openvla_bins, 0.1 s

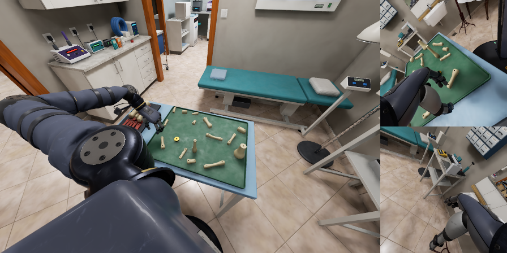R 570 389 59, 0 67 74, 87 -37 33, 96, tips 15 -12 123, 21 106 124, 4 106 125, -13 107 122, -28 104 102. L -194 18 687, -1 68 74, -92 -30 26, 46, tips 15 -11 124, 24 -71 126, 6 -74 125, -10 -40 66, -22 -39 60. Base. Head 51 48. Camera 591, 0 -67 -74

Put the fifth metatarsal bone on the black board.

128 128 128 128 128 128 255 128 128 128 128 128 128 128 128 128 128 128 128 128 128 128 133 132 125 128 114 113 86 128 124 128 128 131 128 128 125 128 128 128 128 128 128 128 128 128 128 128 128
